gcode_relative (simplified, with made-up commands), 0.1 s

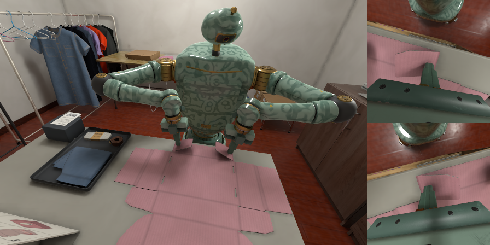R 390 -118 779, 1 18 -98, 0 98 18, 0. L 394 118 778, 0 -16 -99, 0 99 -16, 0. Base. Camera 967 -8 1266, -83 -13 -54, -17 98 4

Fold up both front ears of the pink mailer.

T1 G91 G1 X0.1 Y2.0 Z-3.9 A-0.4 B0.0 C0.0 S0.0
T2 G91 G1 X0.0 Y-1.4 Z-3.8 A0.5 B0.1 C0.0 S0.0
